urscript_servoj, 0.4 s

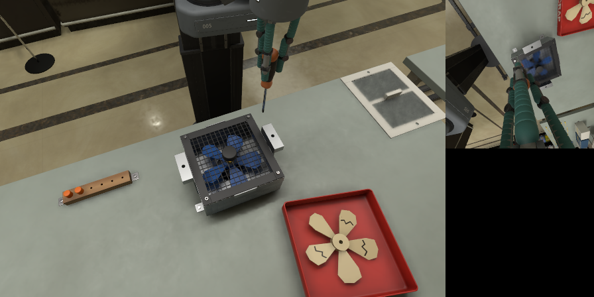R joints -63 74 3 120 -18 67 -149, 389 88 289, 0 0 -100, 87 49 0, 33. Torso joints 870. Base. Camera 807 -63 687, -50 4 -86, 15 99 -4
servoj([-1.0988, 1.2983, 0.0494, 2.0992, -0.3192, 1.1679, -2.5972])
rq_move(189)
set_torso([0.870])
set_base([0.000, 0.000, 0.0000])

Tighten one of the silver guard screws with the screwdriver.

servoj([-1.0515, 1.3670, 0.0051, 2.1713, -0.3083, 1.1340, -2.7016])
rq_move(207)
